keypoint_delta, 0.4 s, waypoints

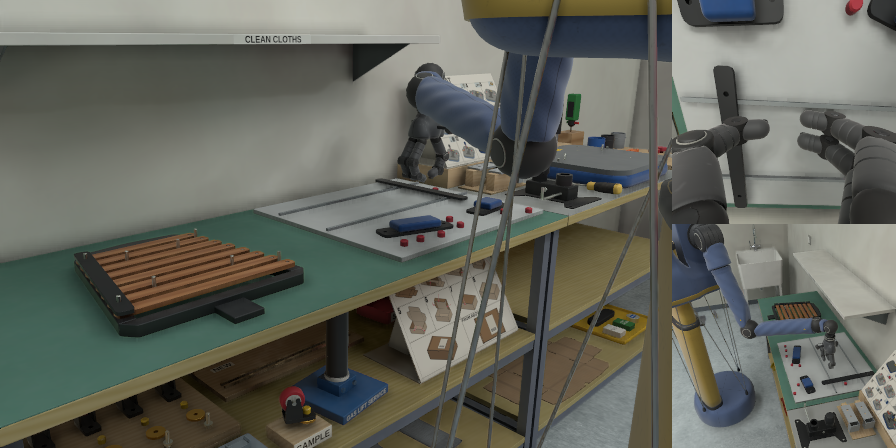R 238 358 1645, -1 100 -1, -74 -1 -67, 34, tips 0 -29 158, 15 28 161, -15 28 161. Base. Camera 1199, 0 28 96, 100 0 0

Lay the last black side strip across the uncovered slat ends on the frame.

R567500566505499504499500496t500500500i500500500m500500500 B500500500
